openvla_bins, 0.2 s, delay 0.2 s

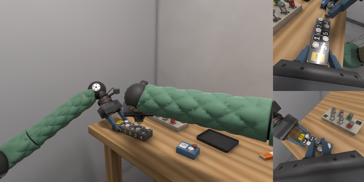R 11 104 779, 3 40 91, 100 -1 -2, 20. L -64 155 861, 60 76 -24, -60 24 -76, 60. Camera 417, -1 -96 -29

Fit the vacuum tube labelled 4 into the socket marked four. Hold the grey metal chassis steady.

131 128 128 127 89 115 0 128 128 128 128 128 128 115
